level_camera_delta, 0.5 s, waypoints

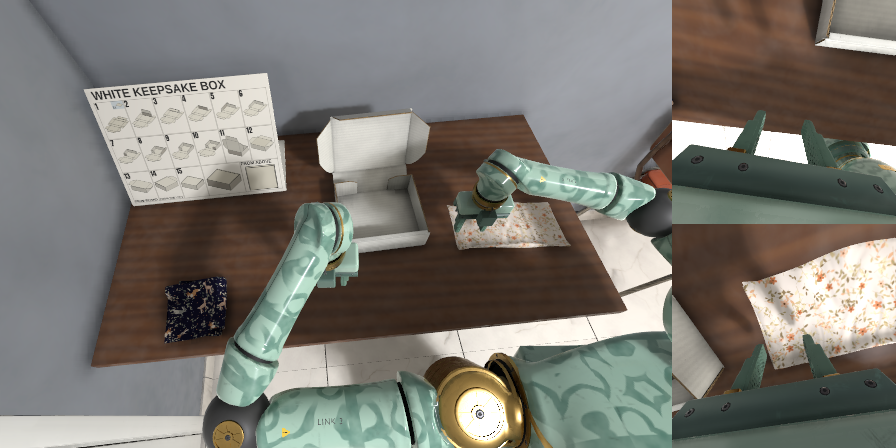R 313 726 406, 2 100 0, 100 -2 1, 50. L -30 639 239, 0 100 0, 100 0 0, 50. Base. Camera 764, -2 87 50, 100 2 0

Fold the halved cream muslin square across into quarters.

R500524503500500500500 L500500500500500500500 B500500500
